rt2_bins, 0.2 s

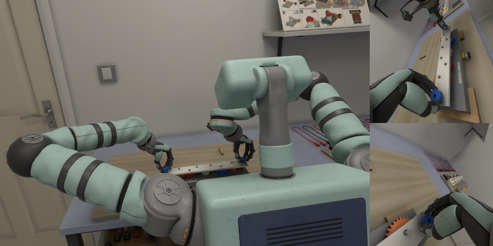R 470 -65 926, 0 1 -100, 29 -96 -1, 17, tips 12 25 104, 21 54 105, 6 56 105. L 473 222 925, -1 1 -100, -65 76 1, 17, tips 14 -25 104, 20 -56 105, 6 -53 105. Base. Camera -300 228 1382, 93 -11 -36, -14 -99 -6

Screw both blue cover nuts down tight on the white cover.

0 128 128 128 128 128 48 247 127 119 131 129 131 129 128 133 130 129 128 128 128 127 49 248 128 135 131 128 122 130 128 124 130 128 128 128
